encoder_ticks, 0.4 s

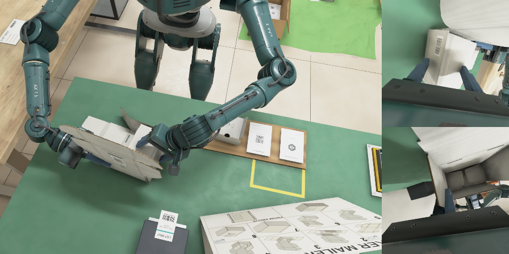R joints 65 24 -75 51 -37 56 -86, 611 -35 62, 11 93 -34, -99 14 7, 1. L joints 66 33 -66 79 95 -71 32, 551 80 74, 6 -59 -80, -11 -80 58, 74. Torso joints 360. Base. Camera 849 246 829, -47 -9 -88, -23 97 3
2789,2323,1192,2624,1631,2688,1072,1,2803,2425,1303,2947,3124,1244,2413,74,360,0,0,2048

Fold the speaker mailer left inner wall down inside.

2788,2323,1192,2624,1631,2685,1071,0,2809,2419,1237,3000,2968,1288,2514,55,359,0,0,2048
